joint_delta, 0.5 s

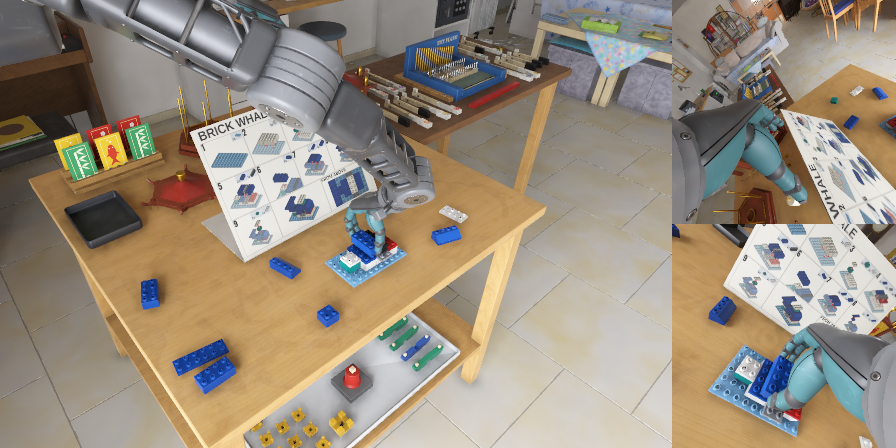R joints 57 46 -107 52 -33 50 61, 480 -358 61, 2 0 -100, 1 100 0, 57, tips 15 8 124, 24 80 125, 7 80 125, -10 43 56. L joints 69 17 -84 112 34 -97 88, 457 -51 379, 0 0 -100, -100 0 0, 96, tips 15 12 123, 21 -106 124, 4 -106 125, -13 -107 122. Torso joints 538. Base. Camera -96 -931 747, 51 59 -62, 76 -65 0

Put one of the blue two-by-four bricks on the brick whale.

R495474501454505526501485t503541490i498478496m499479494r500500500 B500500500
